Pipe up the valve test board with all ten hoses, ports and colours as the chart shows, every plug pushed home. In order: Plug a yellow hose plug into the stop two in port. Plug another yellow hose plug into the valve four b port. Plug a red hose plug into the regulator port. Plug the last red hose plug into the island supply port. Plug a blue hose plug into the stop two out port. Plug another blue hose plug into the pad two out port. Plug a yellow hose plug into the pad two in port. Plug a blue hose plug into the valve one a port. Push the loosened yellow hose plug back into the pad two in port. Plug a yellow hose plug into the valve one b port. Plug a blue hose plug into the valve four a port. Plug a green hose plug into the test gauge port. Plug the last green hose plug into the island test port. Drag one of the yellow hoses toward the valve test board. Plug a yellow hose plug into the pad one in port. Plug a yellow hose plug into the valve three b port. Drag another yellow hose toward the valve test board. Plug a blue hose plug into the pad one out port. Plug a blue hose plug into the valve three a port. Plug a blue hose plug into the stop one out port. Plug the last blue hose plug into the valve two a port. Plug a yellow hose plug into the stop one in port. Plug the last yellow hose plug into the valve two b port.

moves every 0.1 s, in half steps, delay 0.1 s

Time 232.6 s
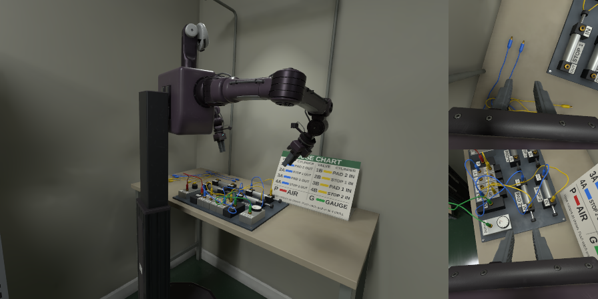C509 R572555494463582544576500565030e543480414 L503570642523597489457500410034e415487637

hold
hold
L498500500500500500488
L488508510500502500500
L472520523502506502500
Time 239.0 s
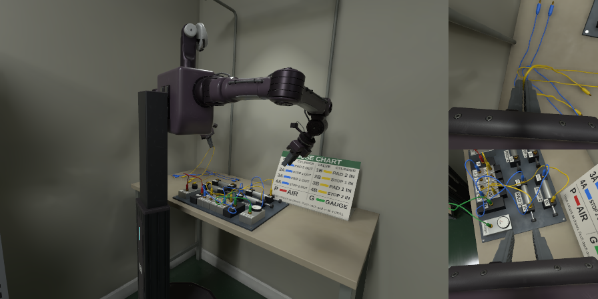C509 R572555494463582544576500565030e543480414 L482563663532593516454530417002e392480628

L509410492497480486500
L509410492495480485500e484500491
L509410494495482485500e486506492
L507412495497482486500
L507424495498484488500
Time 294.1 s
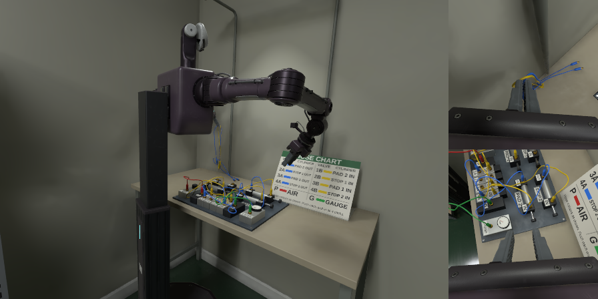C509 R572555494463582544576500565030e543481414 L493526681549582529507530405002e393480628

L498498498
hold
hold
hold
hold
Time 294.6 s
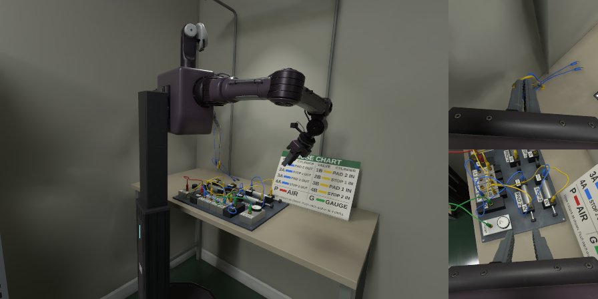C509 R572555494463582544576500565030e543481414 L493526681549582529507530405002e393480628

hold
hold
hold
hold
hold
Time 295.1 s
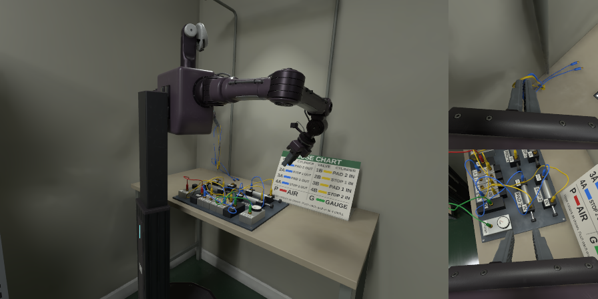C509 R572555494463582544576500565030e543481414 L492526681549582529507530405002e393480628

hold
hold
hold
hold
hold
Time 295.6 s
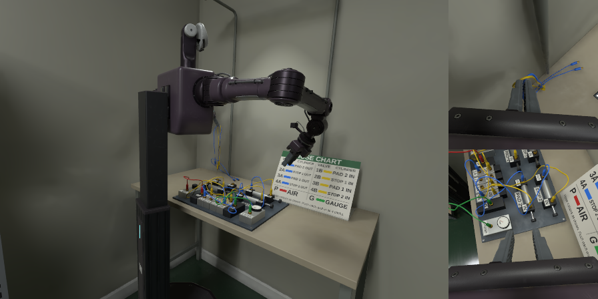C509 R572555494463582544576500565030e543481414 L492526681549582529507530405002e393480628

hold
R498498498504502501540
R498498500511506504500
R498496502520510507500
R499494504526514509500
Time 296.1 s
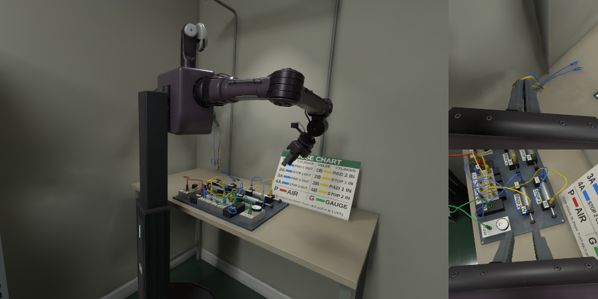C509 R572555494463580548578499563030e542481413 L493526681549582529507530405002e393480628

R499494504530516511500
R499494504530516511500
R498494502526514509500
R498494502522510508500
R500496500513506504500
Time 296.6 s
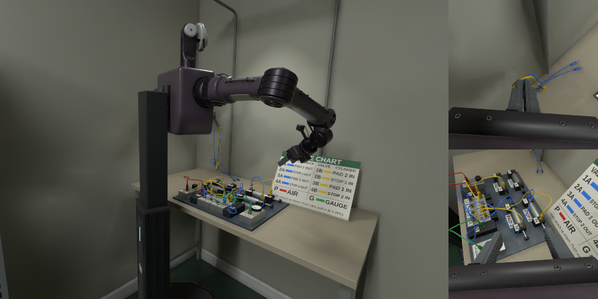C509 R572553496464561571586492551070e535482407 L492526681549582529507530405002e393480628

hold
hold
hold
L498496488500500498500
R498498498 L500496476495500497500
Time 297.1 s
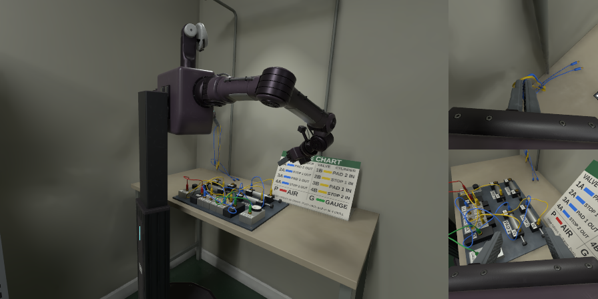C509 R572553496465556575587491548070e534482406 L493526681549582529507530405002e393480628

L503492461491500496500
L505490448489498494500
L505490440487498494500
Re504500501 L505492438485500495500e495510497
L507490438485500495500
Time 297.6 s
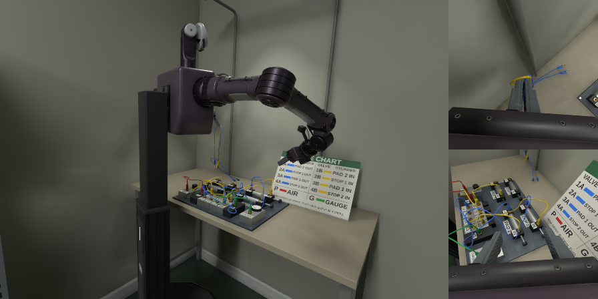C509 R572553496465556575587491548070e534482406 L494525671552582524509523403002e390481626

L507490438484498493500
L505492438485498495500
L505492438485498495500
L504490442487500494500
L504492446487500496500
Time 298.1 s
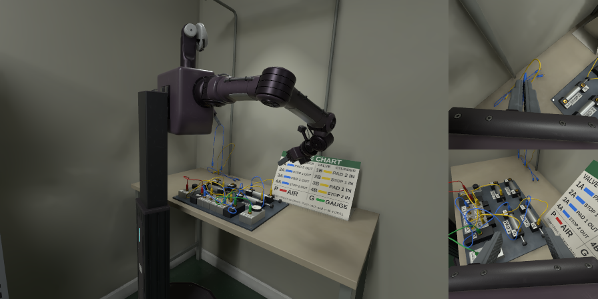C509 R572553496465556575587490548070e534482406 L496523655556582514511509401002e388483625

L503494461489500498500
L502496475493500497500
hold
L497498496
hold
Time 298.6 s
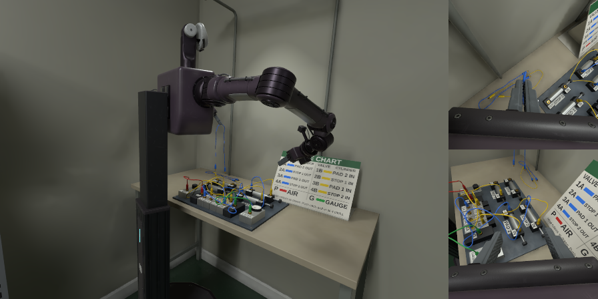C509 R572553496465556575587491548070e534482406 L497521644559581507512499401002e387484624

hold
hold
hold
hold
L496498501
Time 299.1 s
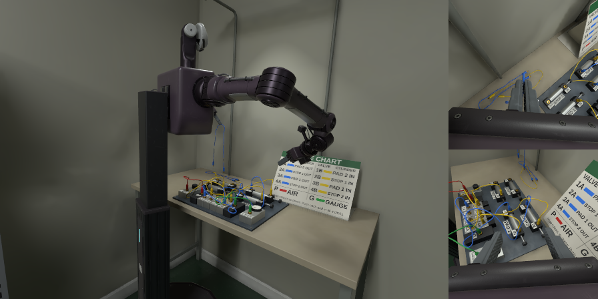C509 R572553496465556575587490548070e534482406 L497521644559581506512499401002e386484624

hold
hold
hold
hold
hold
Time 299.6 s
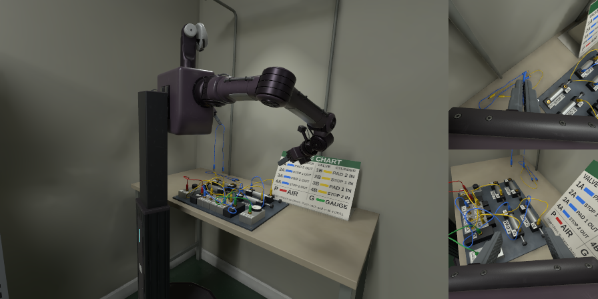C509 R572553496465556575587490548070e534482406 L497521644559581506512499401002e386484624

hold
hold
hold
hold
hold
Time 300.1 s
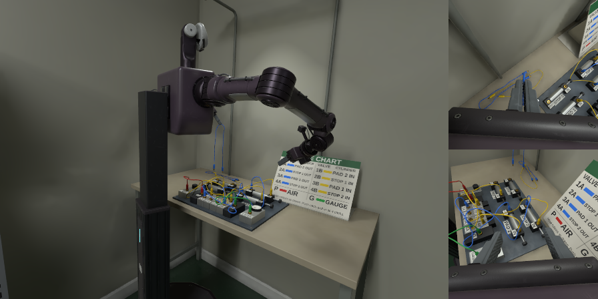C509 R572553496465556575587490548070e534482406 L497521644559581506512499401002e386484624

hold
hold
hold
hold
hold
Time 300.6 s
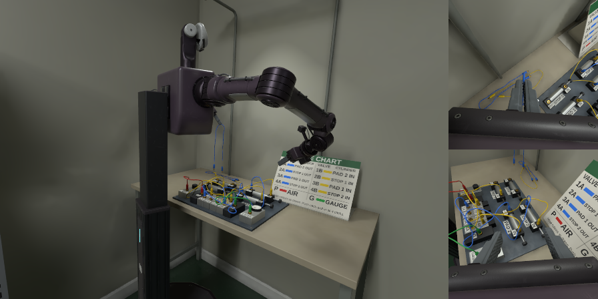C509 R572553496465556575587490548070e534482406 L497521644559581506512499401002e386484624

hold
hold
hold
hold
hold
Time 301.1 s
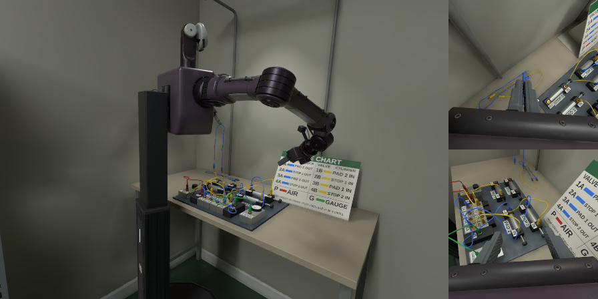C509 R572553496465556575587490548070e534482406 L497521644559581506512499401002e386484624

hold
hold
hold
hold
hold
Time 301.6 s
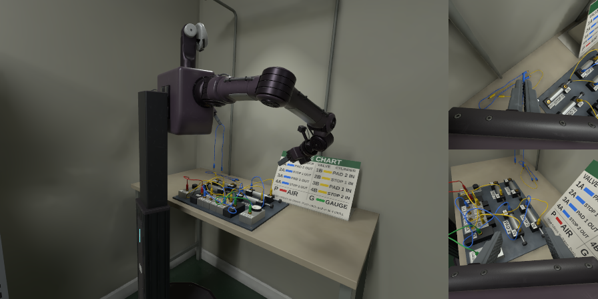C509 R572553496465556575587490548070e534482406 L497521644559581506512499401002e386484624

hold
hold
hold
hold
hold
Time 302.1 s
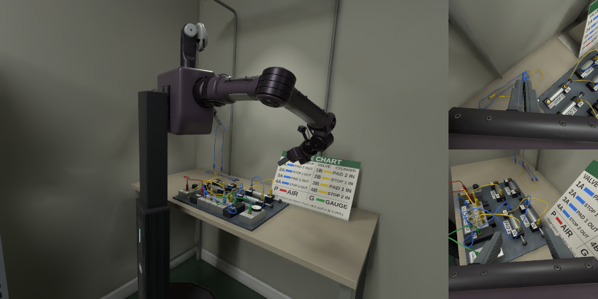C509 R572553496465556575587490548070e534482406 L497521644559581506512499401002e386484624

hold
hold
hold
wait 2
L508500490498496500500
L523500482494490501500
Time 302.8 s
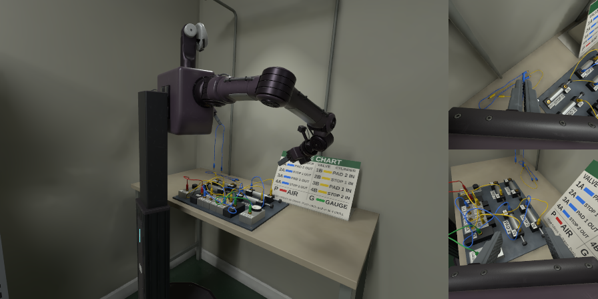C509 R572553496465556575587490548070e534482406 L497521644559581506512499401002e386484624

L541500468491484504500
L556500459487480504500
L564500452486478503500
L566502449484476503500
L564500450485476505500e585458531
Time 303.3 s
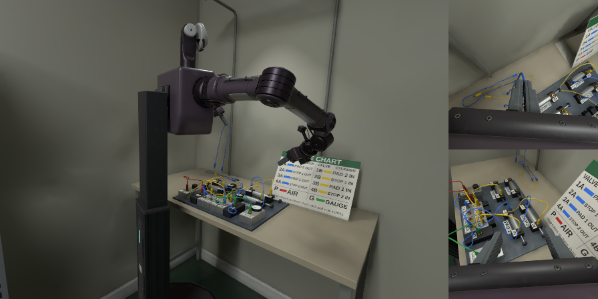C509 R572553496465556575587491548070e534482406 L510522635555583507527490404002e398478631

L564500452485476505500e588454525
L565500454486474503500e593460518
L564502452486474503500
L564500450486474503500
L564500452487474504500
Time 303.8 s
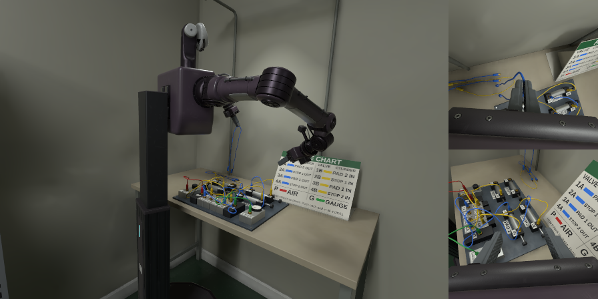C509 R572553496465556575587490548070e533481406 L527522624551586508547480414002e423467637

L564502452487474504500
L564502452486474503500
L564500452488474502500
L562500452488474502500e594480469
L560502452489474504500
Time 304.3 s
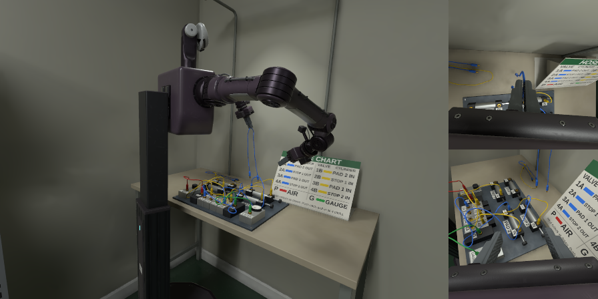C509 R572553496465556575587491548070e533481406 L548523609545589509569472434002e450461634

L557504457489476504500
L541518468492482501500
L521532484496488499500
L504544497
L491552504
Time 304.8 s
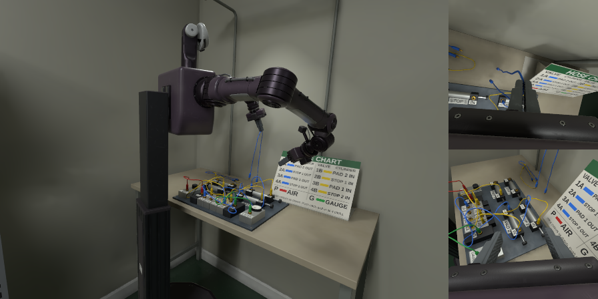C509 R572553495465556575587491548070e533482406 L561527599540591509581469450002e468461627

L485554507498500500500
L483554507500500502500
L474552513501500504500
L461548519501500506500
L450546527501500508500e476512515
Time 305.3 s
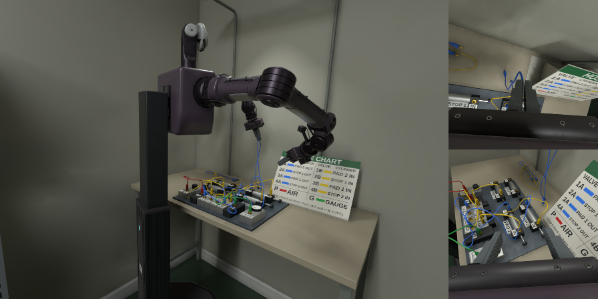C509 R572553496465556575587490548070e533482406 L558543601539592509582470452002e467468629

L441544531502498510500
L439544532502498510500
L441546531502500512500
L443544531502500512500
L443546531502498510500
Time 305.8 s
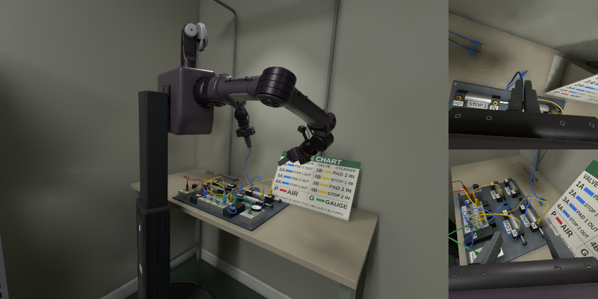C509 R572553496465556575587490548070e533481406 L543556609530595511585479452002e459472633

L441550531500498510500
L441550531500500510500
L439552534499500508500
L439554534498500509500e467512508
L439554532498500509500
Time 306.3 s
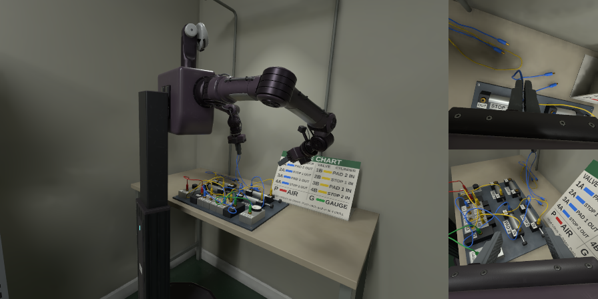C509 R572553496465556575587491548070e533481406 L528570617521597512587487453002e449477637

L441552531498500509500
L441556531498500509500
L443558531498500509500
L446558528497500507500
L448560528497500507500
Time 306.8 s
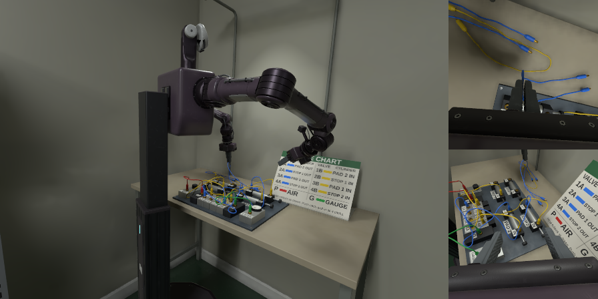C509 R572553496465556575587490548070e533482406 L512585626512599509588493453002e441482638

L448562528497498507500
L450562527497500507500
L452560525497500505500
L454556525495500505500e498514498
L457552522495500505500
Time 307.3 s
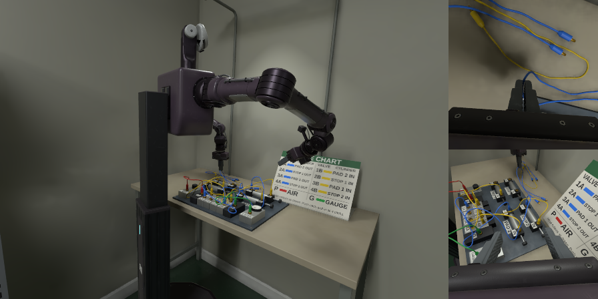C509 R572553496465556575587491548070e533482406 L499603633506600506588498453002e436488639

L463548519496500503500
L464546517498500502500
L470542516498500502500
L477534510498500502500e501524496
L485524507e499522496
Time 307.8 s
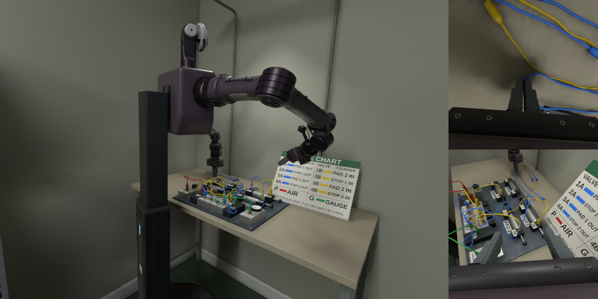C509 R572553496465556575587491548070e533482406 L490615638502600503589499453002e436492638

L491514504498500500500e504514497
L496506501
hold
hold
L498500500500500500517
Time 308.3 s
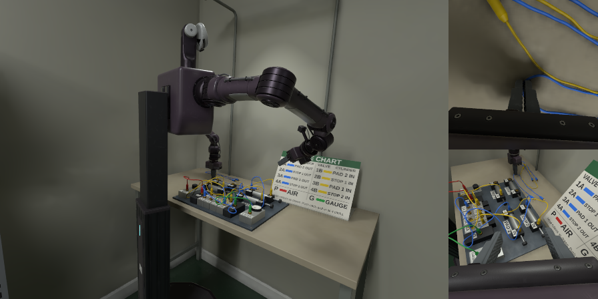C509 R572553496465556575587490548070e533482406 L487620640502600502588499453002e435495637

hold
hold
hold
hold
hold
L498498498
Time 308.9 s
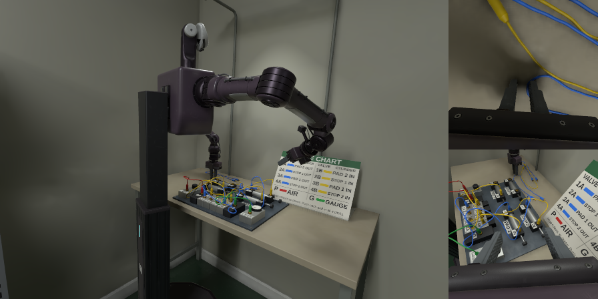C509 R572553496465556575587490548070e533482406 L487620640501600502588499453019e435495637

L498488498
L498476500
L498456498500502500500
L501440494500506498500
L510430488497522494500
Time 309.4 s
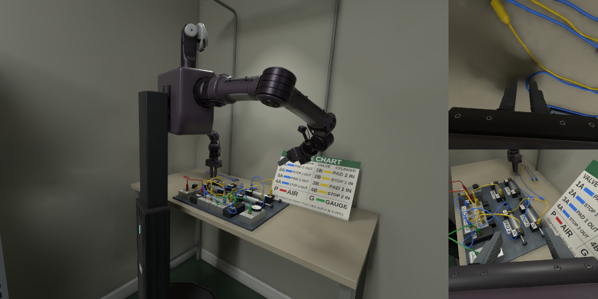C509 R572553496465556575587491548070e533482406 L487615640501600502588499453019e433493638

L522428478494540491510
L538436465494556487500
L551450456495568483500
L562468448496572480500
L568484441496572478500e535494502
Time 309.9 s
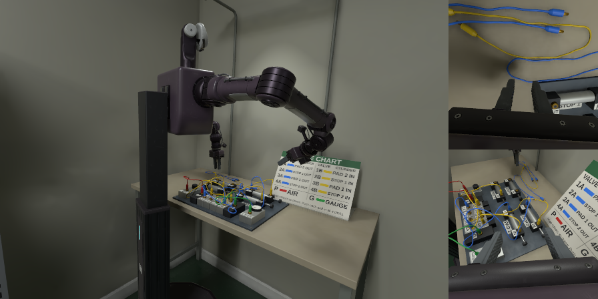C509 R572553496465556575587490548070e533482406 L496598632511599495561489421029e427486639

L570492436500572478500e543496500
Re505502503 L572494436502570475500e547500500
L572496436503568473500e546502498
L570494438505568471500e546506496
L570492438506568468500e546506494
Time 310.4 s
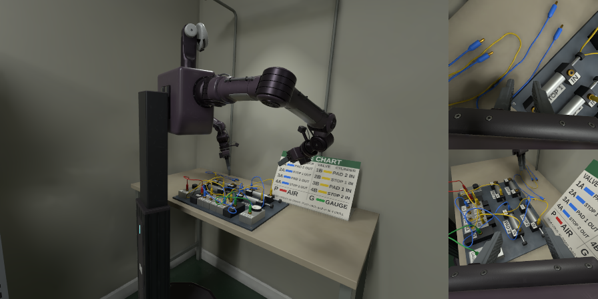C509 R572553496465556575587491548070e533482406 L516595615525595483494484401029e438485639

L566494441508564468500e547506491
Re505504503 L554494451509552472500
L537496467507536480500
L519496482504518489500
L505496495
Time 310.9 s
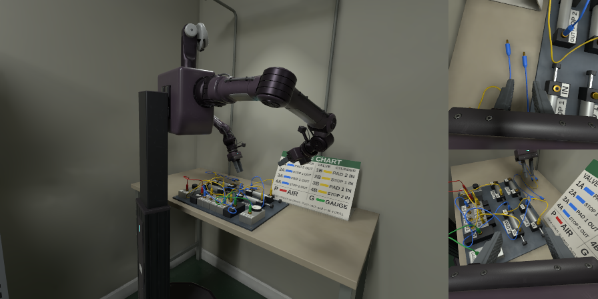C509 R572553496465556575587491548070e533482406 L532594601537589473442499418029e448487637

hold
hold
hold
hold
hold
L496500503
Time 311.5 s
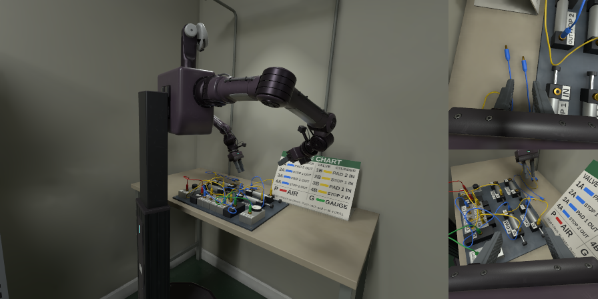C509 R572553496465556575587491548070e533482406 L533594600538588473441500419029e448487637

hold
hold
hold
L505512493493504493500
L516530485487506484500
